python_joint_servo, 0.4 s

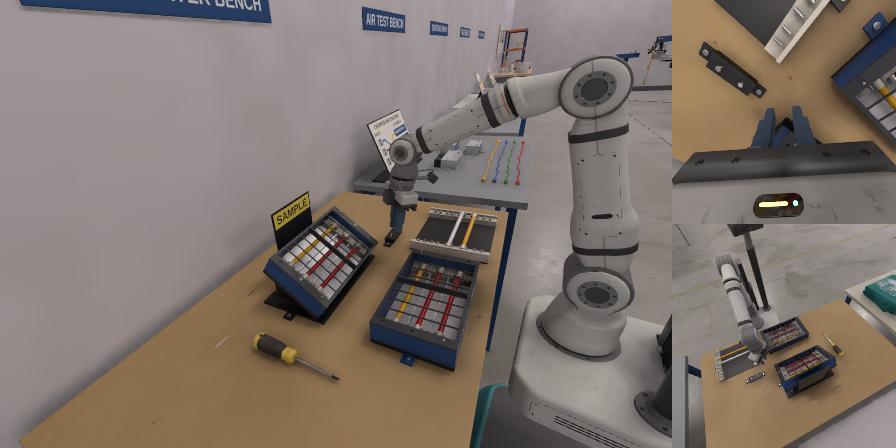R joints 0 8 109 2 56 -51, 526 9 97, 11 2 -99, -77 64 -7, 22. Torso joints 345. Base. Camera 186 752 532, 53 -71 -46, -82 -56 -8
arm.servo_j([-0.008, 0.144, 1.906, 0.028, 0.978, -0.889])
arm.gripper.move(0.022)
torso.move(0.345)
base.move(0.000, 0.000, 0.000)

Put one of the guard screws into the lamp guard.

arm.servo_j([0.084, 0.335, 1.685, 0.013, 1.126, -1.194])
